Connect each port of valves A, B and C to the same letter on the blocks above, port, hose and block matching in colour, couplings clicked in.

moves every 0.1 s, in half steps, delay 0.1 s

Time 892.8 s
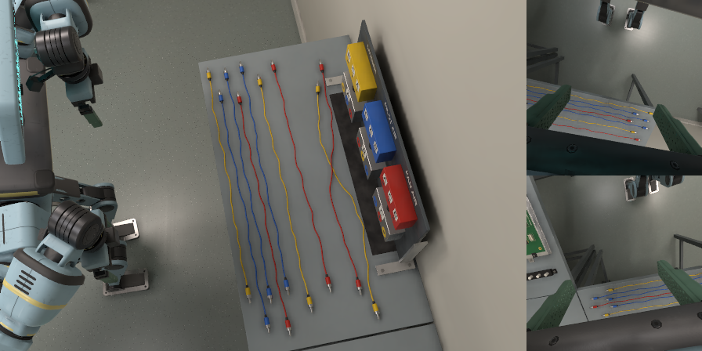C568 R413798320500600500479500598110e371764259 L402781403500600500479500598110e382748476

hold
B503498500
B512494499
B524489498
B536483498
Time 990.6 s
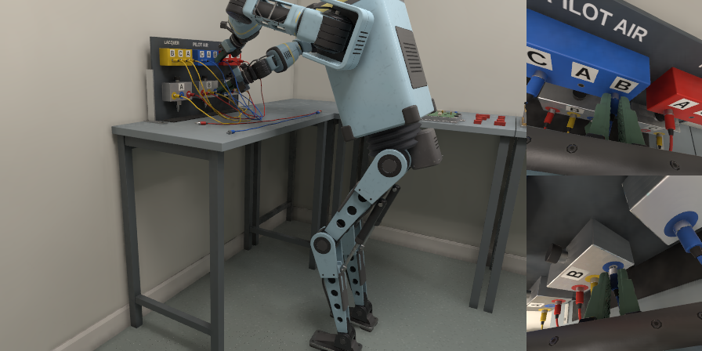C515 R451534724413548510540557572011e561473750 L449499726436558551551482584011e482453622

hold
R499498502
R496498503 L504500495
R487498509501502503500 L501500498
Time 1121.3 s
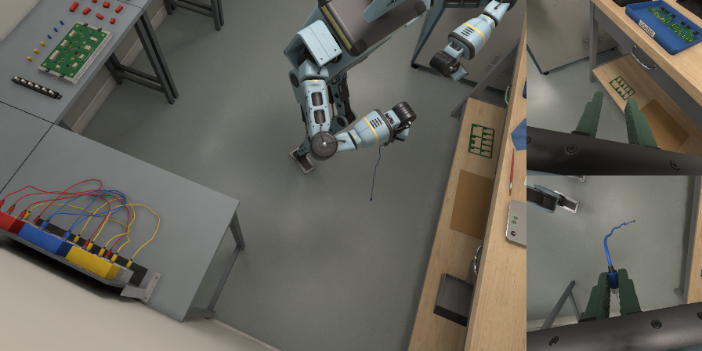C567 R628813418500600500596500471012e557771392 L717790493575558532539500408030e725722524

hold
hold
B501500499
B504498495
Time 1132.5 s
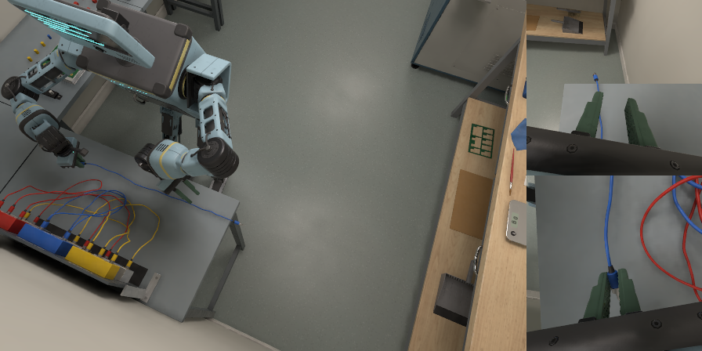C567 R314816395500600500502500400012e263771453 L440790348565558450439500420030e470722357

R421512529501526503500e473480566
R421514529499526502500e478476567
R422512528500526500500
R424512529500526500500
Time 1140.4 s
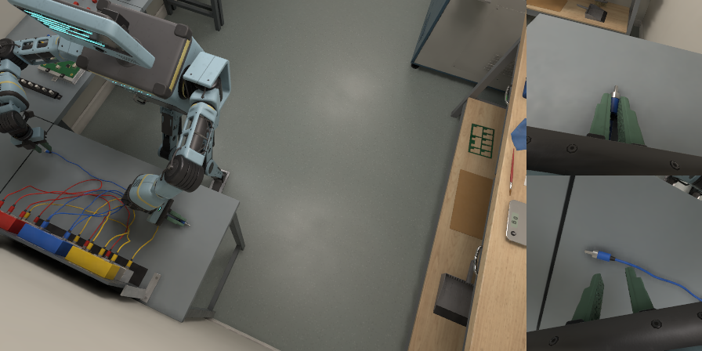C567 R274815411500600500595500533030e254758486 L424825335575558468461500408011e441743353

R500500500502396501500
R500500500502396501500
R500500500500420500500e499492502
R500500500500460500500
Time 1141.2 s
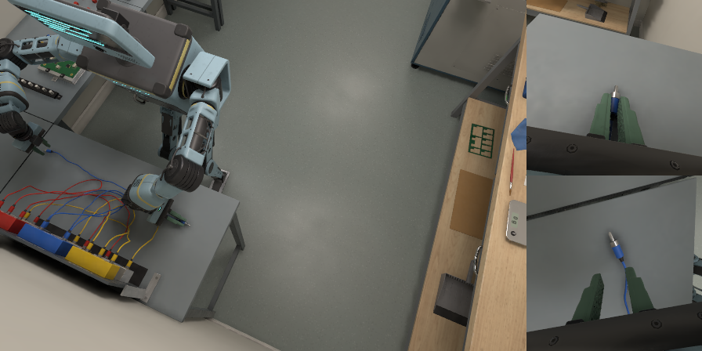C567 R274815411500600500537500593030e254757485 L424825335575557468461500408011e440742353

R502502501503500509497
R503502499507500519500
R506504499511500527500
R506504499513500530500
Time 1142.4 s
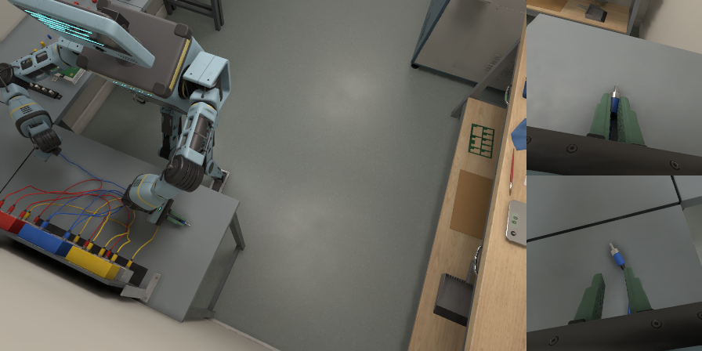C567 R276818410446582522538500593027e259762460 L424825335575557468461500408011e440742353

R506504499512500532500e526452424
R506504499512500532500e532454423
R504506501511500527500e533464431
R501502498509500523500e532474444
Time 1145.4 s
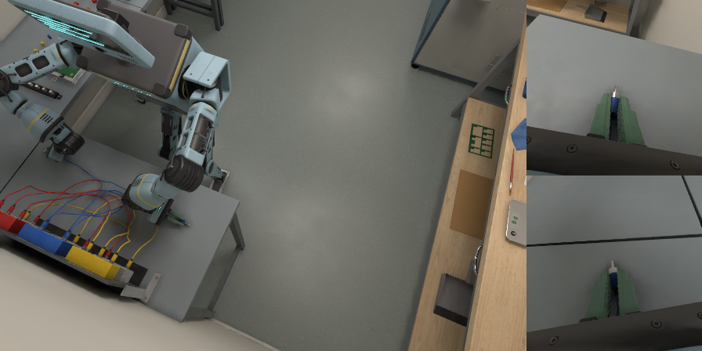C567 R269825414419557513515500599011e263747444 L423824335575557467460500408011e441741353

R509436487500484500500 L484426495501530498500
R509426479500480500500 L481420492500536500500e518428509
R512424474502478501500 L482422491502536501500e523426513
R518424466502476501500 L482422488502536501500
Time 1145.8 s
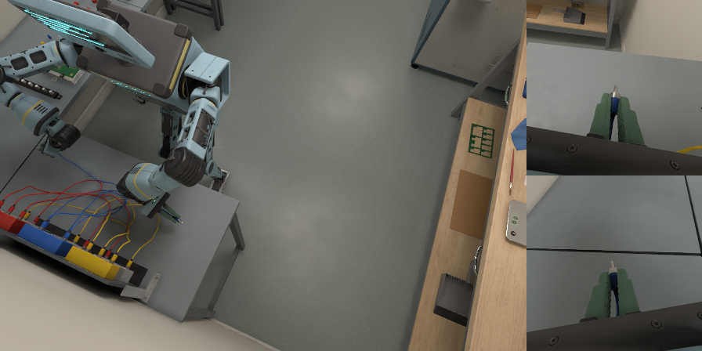C567 R271811411418558504505500600011e262739447 L420808334567558453443500418011e444729354

R524430460501476498500 L477424487500538500500
R530436455501476498500 L473424487500538500500
R536440452500476500500e518456483 L468426484500536500500
R540442450500478500500 L464428481500536500500
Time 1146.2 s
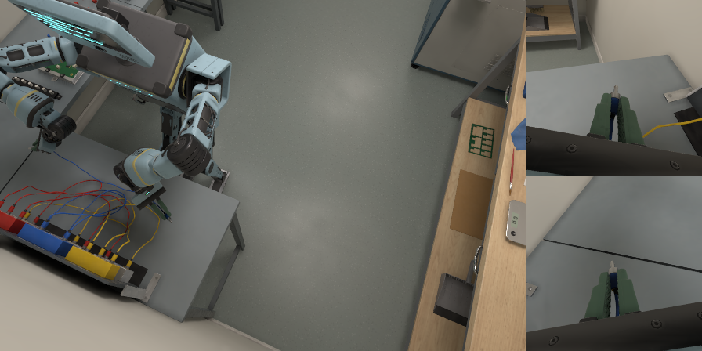C567 R275796403419558490487499599011e263729448 L415791331551558437422501437011e450715357

R541444448500478500500 L462428482500538500500
R542448446500476500500 L457430481500538500500
R543450445498476499500 L454432482500538500500
R545452446498476499500 L454434479500538500500e538488511
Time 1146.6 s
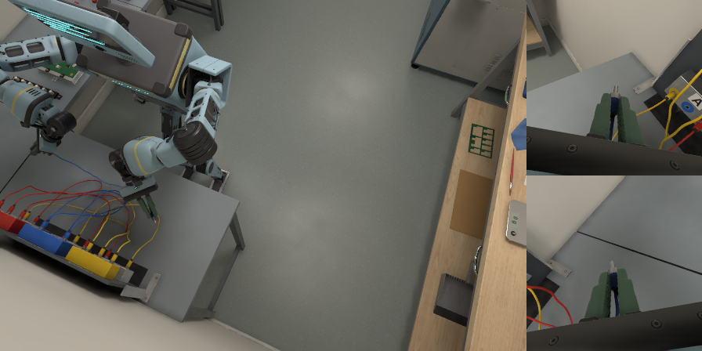C567 R284784392422558476470499595011e268721443 L407776327532558425408501461011e456705362

R546452444500476500500e528468480 L452436475501538503500
R549456444500476500500e531468478 L450446470501536503500
R550456442500476500500 L447458465499538502500
R550464442500476500500 L452500464500538500500
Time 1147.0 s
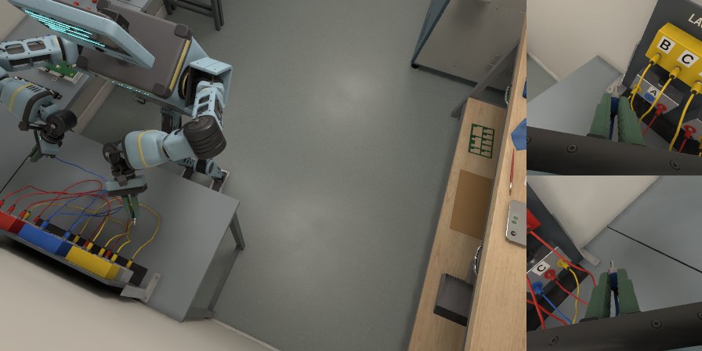C567 R295773380428558463454499589011e273714439 L396762322510559420401500488011e463702364

R552466439498476499500 L459536464500538500500
R553470437500476500500 L471564471500538500500
R556474436500476500500 L480578480502536501500
R559480436500476500500 L487586484502534501500
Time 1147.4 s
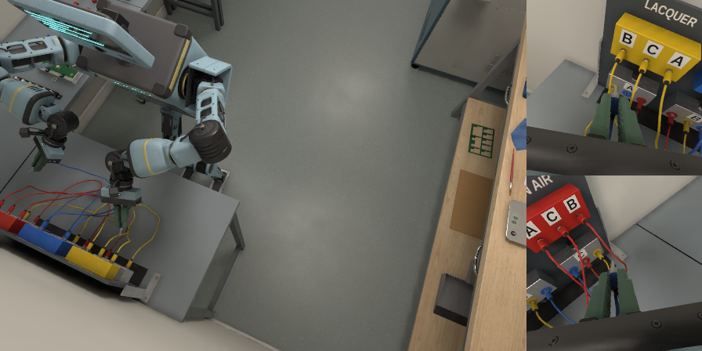C567 R306766367435559451439499579011e279710434 L387767315488559420401501516011e467708362

R557486435498476499500e534494470 L488590485502532501500
R558492433498476499500e534496470 L489596483500520500500e512578474
R557500435500476500500 L489600481500508500500e490582475
R558508438501476498500 L483594475e471566479
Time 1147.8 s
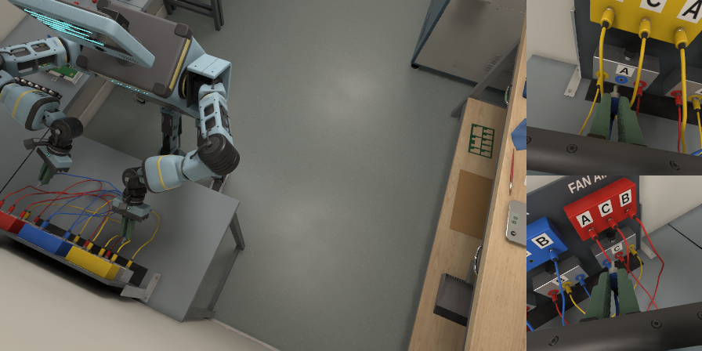C567 R318763352445559440426499567011e287709427 L384786311471559425407501537011e471721357

R556506436498476499500 L474568471e462544485
R557510435498474499500 L475540469e466528490
R558514433500474500500 L479518470e477512495
R552518431500474500500 L489502481e487500498
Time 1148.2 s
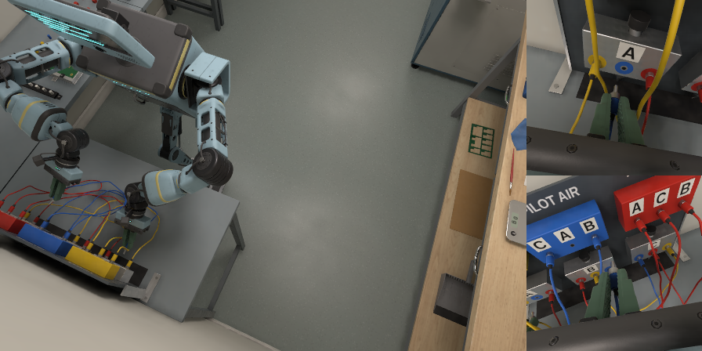C567 R331765338457559432415499553011e294712420 L380802305470560425407501538011e464732354

R538524434500476500500 L497500493
R514520447498484499500
R495510461
R492504480500498500500
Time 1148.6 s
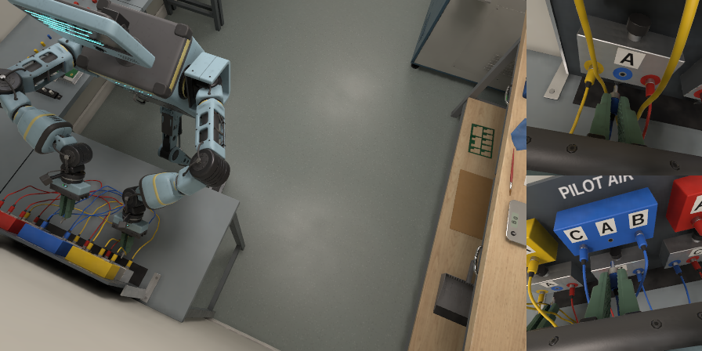C567 R339769324469559426408499539011e299717414 L378802303470560425407501537011e462732353

hold
hold
R498500499
R498500499
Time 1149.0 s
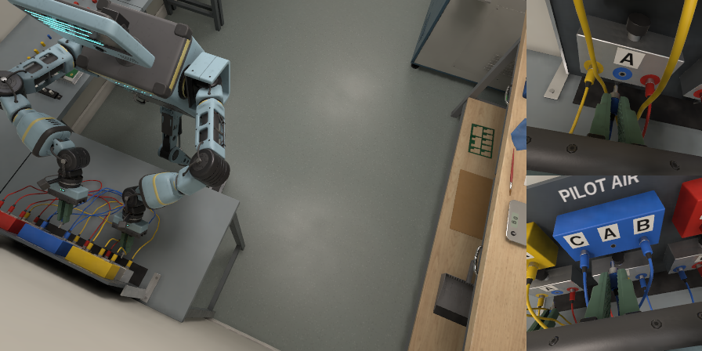C567 R338770322469559425407499538011e299718414 L378802303470560425407501537011e462732353

R496500495 L498500496
R491498489 L492500490499502502500
R487498484 L487500487499504502500
R486500481 L487502484
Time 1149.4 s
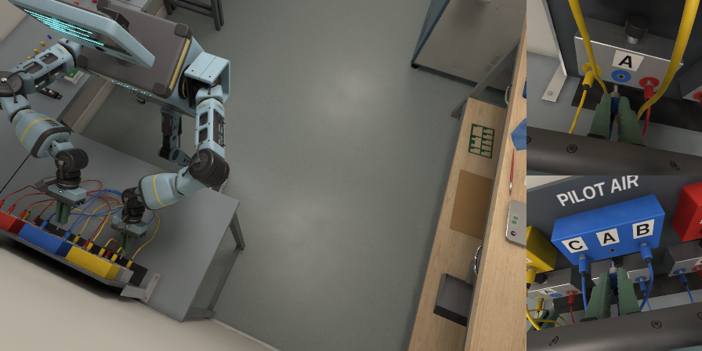C567 R337769320469559426407499538011e299719414 L377802301469559425408500538011e462733353

R488500485 L489500488498502499500
R494500491 L494500491
R496498492 L496500492
R495500485 L494500484
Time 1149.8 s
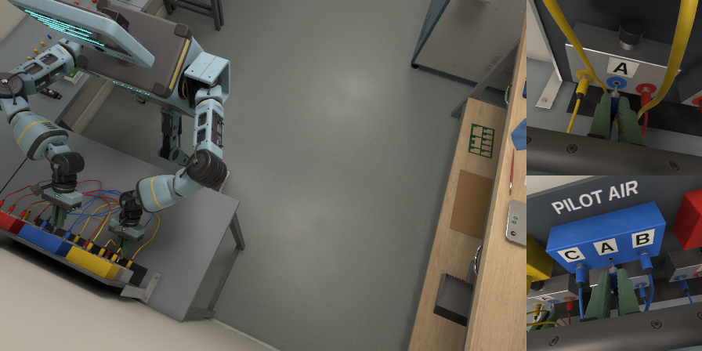C567 R334769317469559426407499538011e299720413 L375802299468559425408501540011e460733353

R491500477 L489500476499500502500
R487500470497500501500 L487502470
R484500463494500501500 L485502464496500502500
R481500456491500503500 L484502458493500503500
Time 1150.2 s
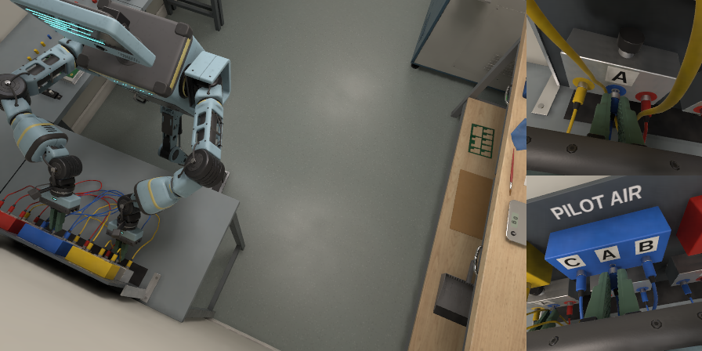C567 R333769314469560426407499538011e301721412 L374802296468559425408500539011e458734353

R479500455 L483502453492502504500
R479500455 L482502455
L486502460493500503500
R480502458
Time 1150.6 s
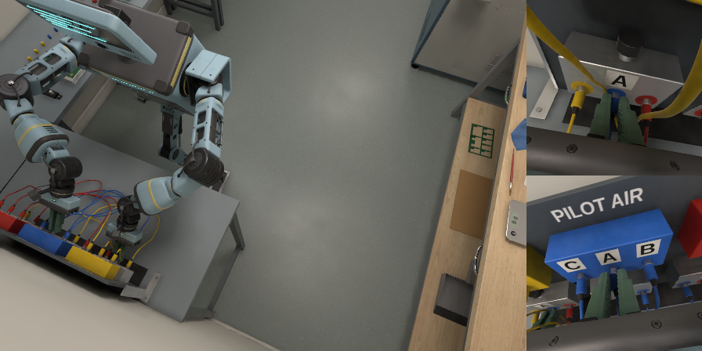C567 R333769314469559426408499538011e302722411 L373802295468558425408500540011e456735353

R485502468 L490502472496500502500
R494500491498500499500e496486507 L498500492500500500500
R498500503501500498500e495482508 L502500504503500499500
R498500503e494494506 L502500504
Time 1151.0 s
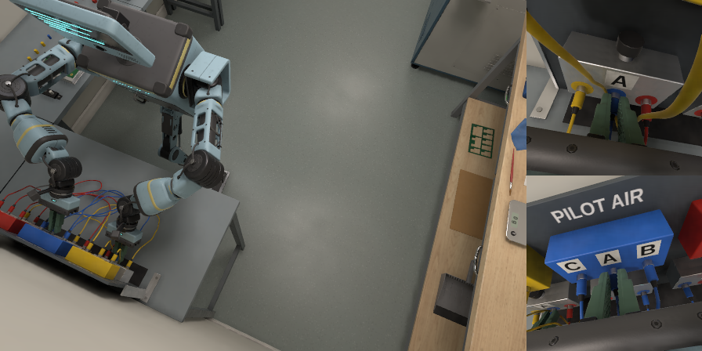C567 R333769313469559426407499538011e301721412 L373802295468558425408501540011e457735353

R497500501500500500500
R497500501
hold
R494500494 L500500500
R490500482496500502500 L499500494
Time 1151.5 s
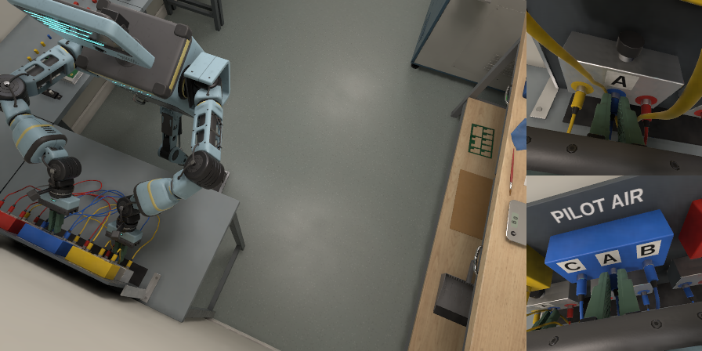C567 R333769313470559425407500537011e301720412 L373802295468558425408500540011e458734353

R485502471493500503500 L497500493499500502500
R483502465 L497500493
R480502461493500503500
L497500493500500500500
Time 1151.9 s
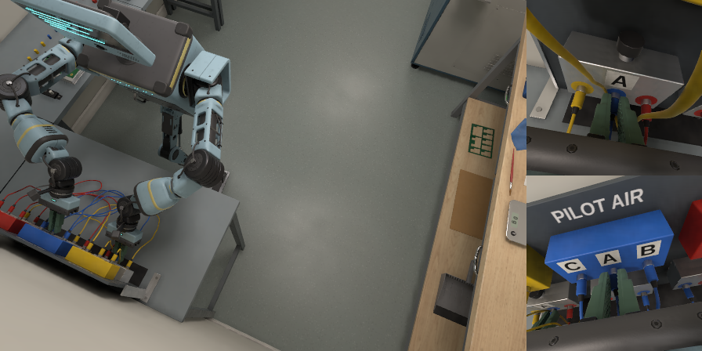C567 R333769313469559425407499538011e302722412 L373802295468558425408500540011e457735353

R481502464492500502500
R481502464
R486500474494500501500 L499500497
R495500497498500499500 L501500503500500500500
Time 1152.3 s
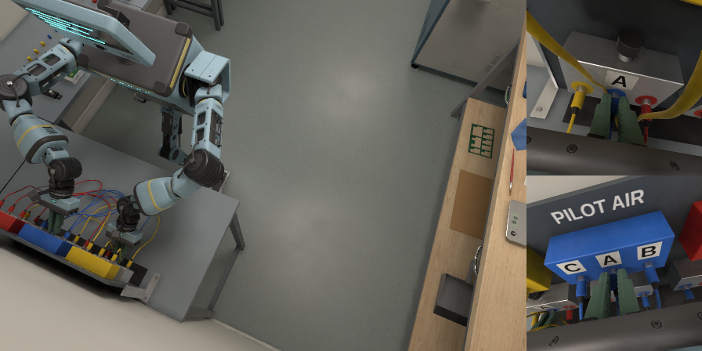C567 R333769313469558425407499538011e302722411 L373802295468558425408500540011e457735353

R500498507501500498500 L502500504
hold
R501498506 L503500502
hold
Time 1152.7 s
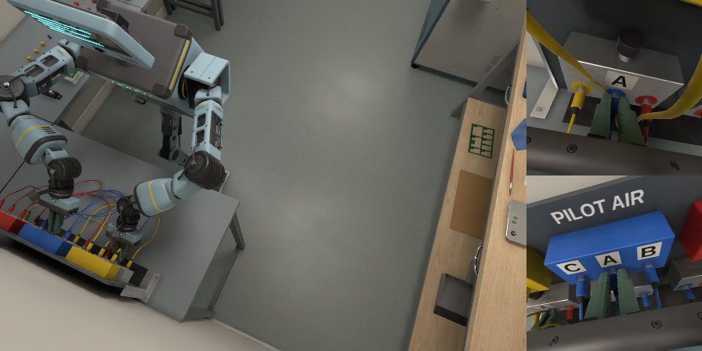C567 R333769313469559425407499537011e300721412 L373802295468558426408500540011e458734353

hold
R500500507503502499513 L502500504500500500513
hold
R501498506
hold
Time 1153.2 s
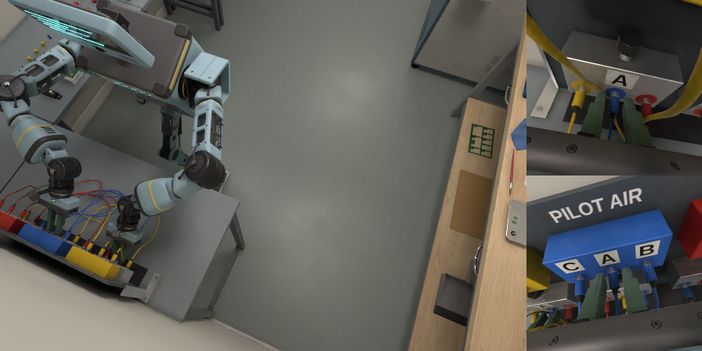C567 R333769314469559426407499538024e301721412 L374802295467558426408500540024e458734353

R503496502 L504494508
R508490513 L513480528
R511480527 L523466553e526468508
R513472535 L530460577500498500500
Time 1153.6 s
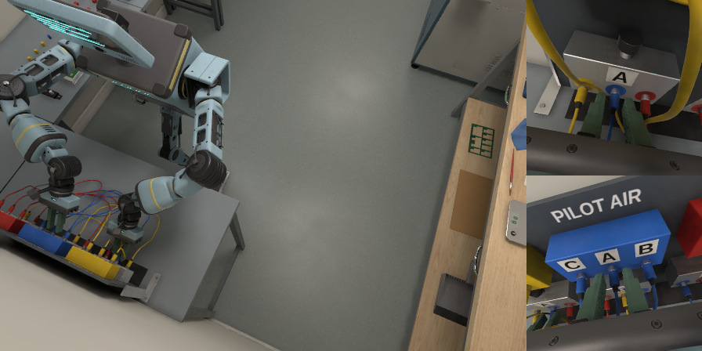C567 R334768315469560426408499538024e300720413 L375800298468558426408500540024e461733353

R512466539498500499500 L538466592
R511462541 L541476598500498500500
R511460538498500499500e490464522 L543482598
R506460535497500501500 L547482596
